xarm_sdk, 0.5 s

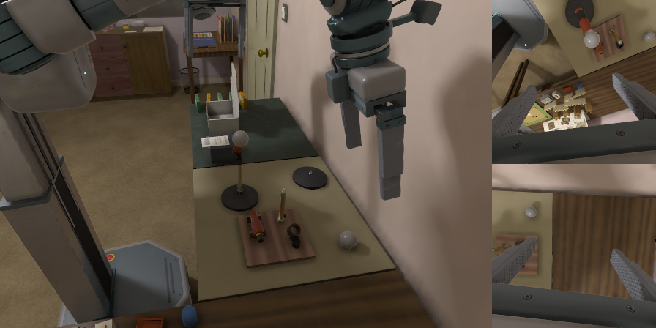R 602 -575 1231, 27 -10 -96, -24 -97 3, 128. L 465 -76 1285, -15 -36 -92, 91 -42 2, 128. Base. Camera 306 -875 1494, 24 78 -58, 96 -29 0
right.set_servo_cartesian([601.8, -575.5, 1230.9, 178.1, -16.6, -13.4])
right.set_gripper_position(850)
left.set_servo_cartesian([465.2, -75.6, 1284.7, 178.8, 22.6, 64.7])
left.set_gripper_position(850)
base.move(0.0, 0.0, 0.0)

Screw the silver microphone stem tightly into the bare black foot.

right.set_servo_cartesian([601.2, -576.3, 1230.7, 178.1, -16.6, -13.4])
left.set_servo_cartesian([464.6, -76.7, 1284.8, 178.9, 22.6, 64.7])
base.move(51.9, -102.2, -4.9)
